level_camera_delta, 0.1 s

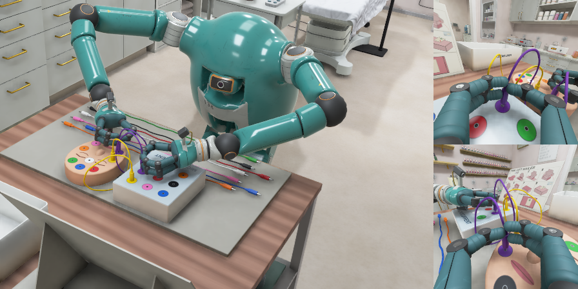R -198 817 1286, 36 10 -93, -93 -5 -37, 0, tips 0 -9 130, 12 5 130, -12 10 132. L -128 801 1180, -96 10 -25, -26 -9 96, 0, tips 0 9 130, 12 -4 130, -12 -12 130. Base. Camera 912, 5 53 85, 100 -9 0

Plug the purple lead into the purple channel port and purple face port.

R499511501501500500500t500515489i500491494m500484491 L500511499501500499499t500486491i500510494m500511494 B500500500
